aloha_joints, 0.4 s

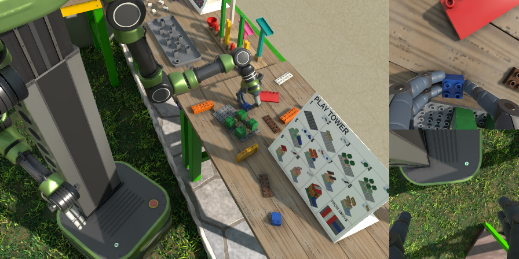R joints 1 -45 112 -1 -107 -1, 72 -221 645, 0 0 -100, 100 0 0, 126, tips 0 -75 146, 12 74 147, -12 74 147. L joints 57 6 98 35 -85 119, 380 562 783, 0 0 -100, 99 -13 0, 25, tips 0 20 144, 12 -22 146, -12 -22 146. Torso joints 587. Base. Camera 823 -417 1942, -37 50 -79, 80 60 0
[0.989, 0.106, 1.710, 0.618, -1.484, 2.077, 0.19, 0.000, 0.020, 0.144, 0.012, -0.022, 0.146, -0.012, -0.022, 0.146, 0.021, -0.781, 1.950, -0.013, -1.868, -0.021, 1.00, 0.000, -0.075, 0.146, 0.012, 0.074, 0.147, -0.012, 0.074, 0.147, 0.587, 0.000, 0.000, 0.000]

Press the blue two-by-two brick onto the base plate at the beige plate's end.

[0.989, 0.110, 1.748, 0.617, -1.513, 2.097, 0.08, 0.000, -0.007, 0.130, 0.012, 0.003, 0.136, -0.012, 0.003, 0.136, 0.020, -0.781, 1.950, -0.013, -1.868, -0.021, 1.00, 0.000, -0.075, 0.146, 0.012, 0.074, 0.147, -0.012, 0.074, 0.147, 0.587, 0.000, 0.000, 0.000]
